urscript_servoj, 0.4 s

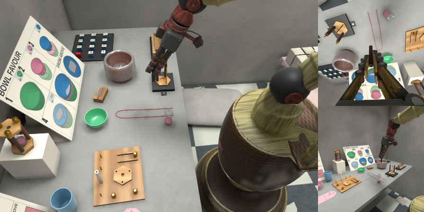R joints 11 -35 46 99 0 47 2, 489 -87 214, 39 -7 -92, 22 98 2, 10. Torso joints 35. Camera 520 569 801, -5 -64 -77, -100 8 0
servoj([0.1905, -0.6164, 0.8002, 1.7340, 0.0044, 0.8126, 0.0298])
rq_move(236)
set_torso([0.035])

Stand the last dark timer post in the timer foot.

servoj([0.3981, -0.6507, 0.7916, 1.7819, -0.0076, 0.8195, 0.0340])
rq_move(255)
